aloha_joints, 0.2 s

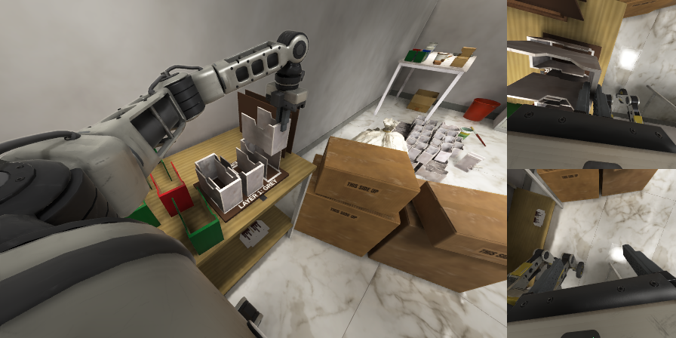R joints 114 114 -85 140 -78 92 -172, 267 -362 289, 37 14 -92, 36 -93 0, 110. L joints 86 39 -70 68 80 -105 17, 549 285 249, 0 1 -100, -17 -98 -1, 8. Torso joints 363. Base. Head 38 43. Camera 105 51 521, 58 45 -68, 62 -79 0
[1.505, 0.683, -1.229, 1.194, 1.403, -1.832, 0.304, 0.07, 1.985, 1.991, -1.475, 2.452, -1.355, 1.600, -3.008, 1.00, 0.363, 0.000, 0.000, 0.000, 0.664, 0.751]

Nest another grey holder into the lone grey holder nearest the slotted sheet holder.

[1.490, 0.705, -1.221, 1.207, 1.410, -1.824, 0.304, 0.00, 1.985, 1.991, -1.475, 2.452, -1.355, 1.600, -3.008, 1.00, 0.363, 0.000, 0.000, 0.000, 0.664, 0.751]
